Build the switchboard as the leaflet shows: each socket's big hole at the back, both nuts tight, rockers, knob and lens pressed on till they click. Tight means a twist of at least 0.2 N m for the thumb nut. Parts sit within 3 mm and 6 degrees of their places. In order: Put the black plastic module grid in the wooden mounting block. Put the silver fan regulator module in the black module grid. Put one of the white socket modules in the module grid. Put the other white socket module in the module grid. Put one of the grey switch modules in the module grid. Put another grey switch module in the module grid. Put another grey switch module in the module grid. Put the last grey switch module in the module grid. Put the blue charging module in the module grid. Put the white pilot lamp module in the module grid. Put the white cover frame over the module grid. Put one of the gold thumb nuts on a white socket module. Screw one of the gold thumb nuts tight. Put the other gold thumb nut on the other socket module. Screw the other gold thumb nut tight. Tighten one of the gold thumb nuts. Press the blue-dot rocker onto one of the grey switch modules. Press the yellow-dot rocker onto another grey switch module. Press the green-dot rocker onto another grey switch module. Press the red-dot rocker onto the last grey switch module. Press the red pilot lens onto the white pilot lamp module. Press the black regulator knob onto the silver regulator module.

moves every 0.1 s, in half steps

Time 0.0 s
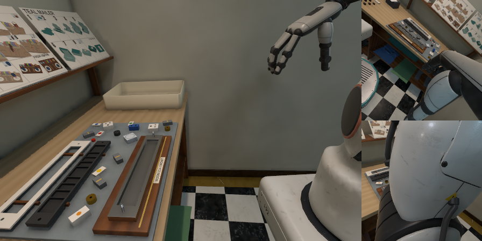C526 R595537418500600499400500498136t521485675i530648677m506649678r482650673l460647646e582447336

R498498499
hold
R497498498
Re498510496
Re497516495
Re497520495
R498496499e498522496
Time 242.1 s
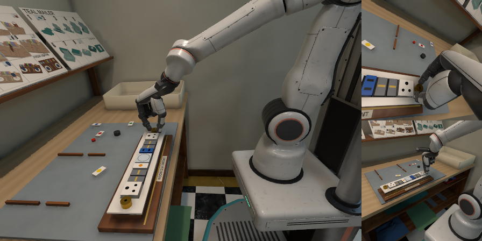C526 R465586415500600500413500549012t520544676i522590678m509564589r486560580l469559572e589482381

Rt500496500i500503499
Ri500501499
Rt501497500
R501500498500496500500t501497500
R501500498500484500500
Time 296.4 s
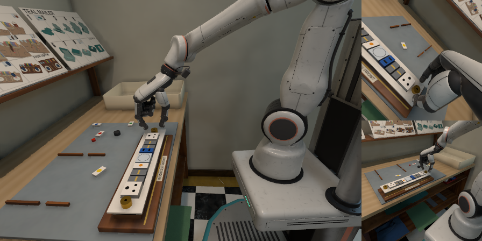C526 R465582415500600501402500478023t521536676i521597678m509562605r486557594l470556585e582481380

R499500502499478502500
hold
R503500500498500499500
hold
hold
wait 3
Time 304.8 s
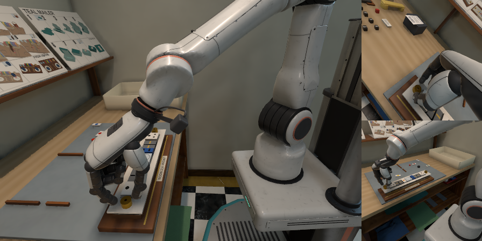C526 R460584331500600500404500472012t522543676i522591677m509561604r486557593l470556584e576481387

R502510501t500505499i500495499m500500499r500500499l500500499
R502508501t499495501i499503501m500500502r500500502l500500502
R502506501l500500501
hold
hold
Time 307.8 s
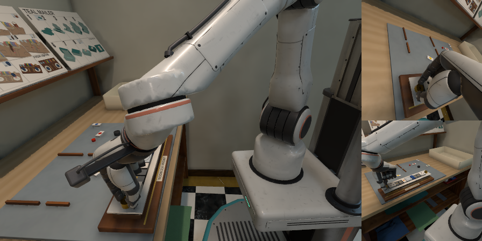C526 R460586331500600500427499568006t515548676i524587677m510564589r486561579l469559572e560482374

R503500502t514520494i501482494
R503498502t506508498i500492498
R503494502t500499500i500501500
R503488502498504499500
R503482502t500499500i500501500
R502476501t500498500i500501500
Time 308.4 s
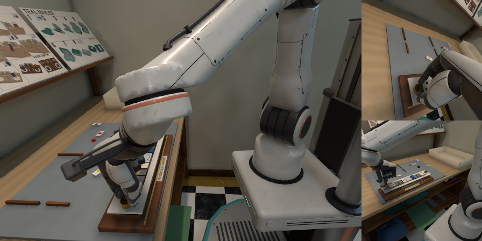C526 R460584331500600500428500569009t514547676i523589678m510564589r486561579l469559572e560482375

R502470501t500496500i500503500
R499470502t503494500i499503500m500498507r500498506l501498505
R500482503t505495501m500497510r500498505l500498504
R500494503t505497501i499501500m499498511r500498509l501498508
Rm500498506l500499504
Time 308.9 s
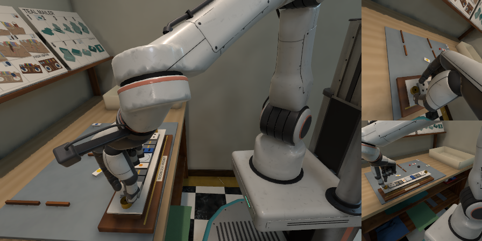C526 R460579331500600500428500569016t519540677i522593678m509561600r486558588l469556579e561482376

Rt502500500i499500500m500500503r500500505
R499498504t502502500i499499500m500501505r500499505l501499505
R491498518500498500500t502504500m499501504l501499504
R482498536500494500500t501509498i501493498m500501499r500500499l501500501
R470500561500490500500t500501500i500499500m500501501r500500501l500500501
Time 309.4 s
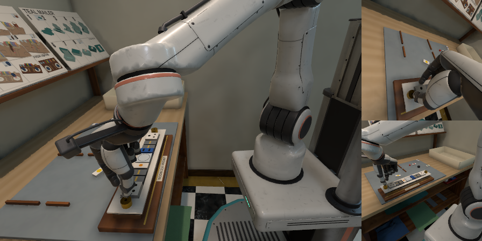C526 R457579336501600500426501567008t522546676i522589677m509562603r486557592l470556583e562481377

R459498578499488502500t500504499i500495499m500500499r500500499l500500499
R452496590499488502500t499495501i499503501m499500502r500500502l500500502
R450498596500486503500i499502501r500500501
R450498596500486503500t500496501
R450496593500486503500
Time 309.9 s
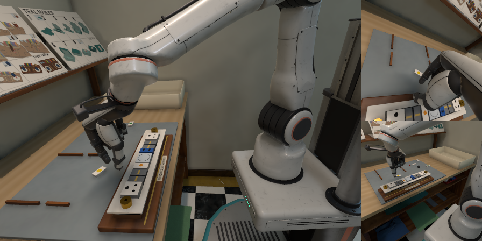C526 R443579360502600499418502557014t521541677i521592678m509561605r486557594l469555585e564481382

R450496593502486504500
R450498593502488504500
R449498595502488504500
R450498596500486503500
R452498594500486503500
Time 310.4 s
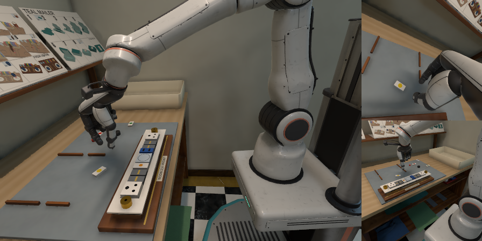C526 R431579383502600499411502546014t521541677i521592678m509561605r486557594l469555585e559482384

R450496596502486504500
R449496595502486504500
R447498596502488504500
R449498597500488503500
R450498596500486503500
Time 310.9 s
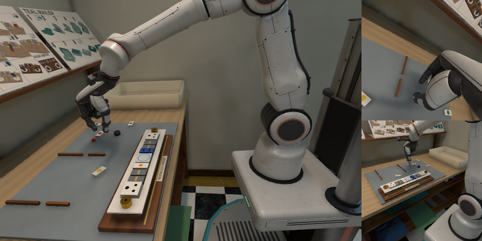C526 R415579411502600499405502532014t521541677i521592678m509561605r486557594l469555585e546484389

R449496595502486504500
R450498593502486504500
R452504590500488503500
R456512582500488503500
R469530559500492503500
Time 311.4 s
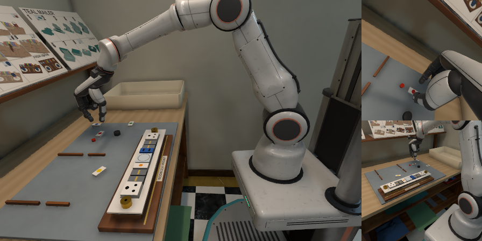C526 R402581434501600500402501520014t521541677i521592678m509561605r486557594l469555585e531492399

R483546535500496503500
R493550515
R499540504
R501522498
hold
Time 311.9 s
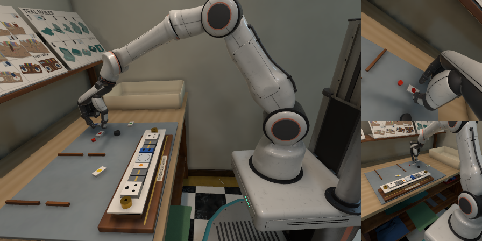C526 R400591437500600500402501519014t521541677i521592678m509561605r486557594l469555585e526496403

hold
hold
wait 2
R502496497
hold
hold
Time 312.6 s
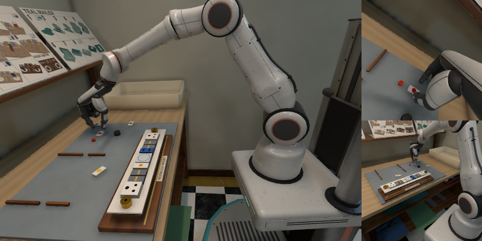C526 R400591437500600500402500519014t521541677i521592678m509561605r486557594l469555585e526495402

hold
R502512497
R502526497
R502532497502500501500
R503528500
R503518500
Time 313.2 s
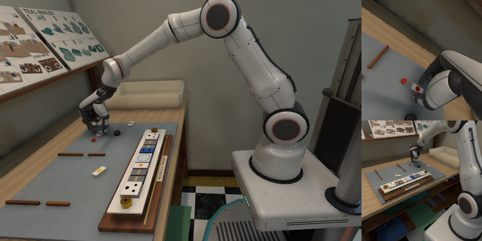C526 R400597436500600500402500519014t521541677i521592678m509561605r486557594l469555585e525496403

R502510501
R502504501
hold
hold
R503500500t500506500i501494500
hold
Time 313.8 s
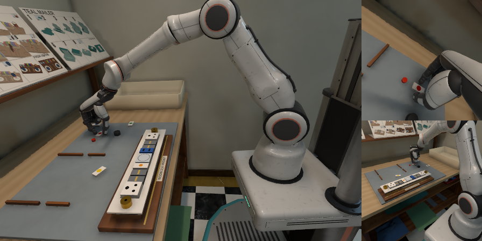C526 R400599437499600500402499519010t522544677i522590679m508561605r486557594l469555585e524497403

Rt500506500i501493500
Rt500502500i500495499l501500499
R504500498t500506498i501491497m500500498r500500498l501500498
Rt500510497i501488496m501500495r500500496l501500496
Rr500500496
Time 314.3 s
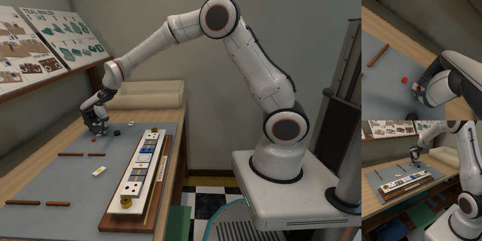C526 R400599437500600500402500519003t521549676i522584678m509562602r486557591l470556582e524497403

Rt501507499i501494499m500500495r500500496l501501496
R503496500m500500496r500500496l501501496
Rt501507498m500500496r500500496
R501498498t501506498m500500496r499501496l500501497
R506500489m500501496
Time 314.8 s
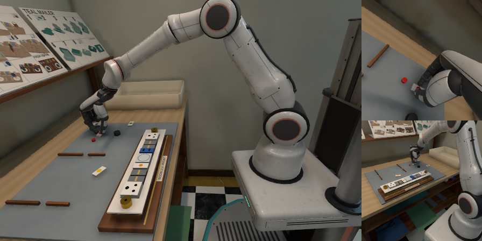C526 R400598436500600500402500519000t522552675i523582678m509562595r486557585l470557576e525496403

R513502480i500495498m500501497r499502498l500501498
R518502474m500501498r500502498l500501498
R517502472m500500498r500502498
R515502474r500502498
R514502476498498499500i500497500m500499500r500501500
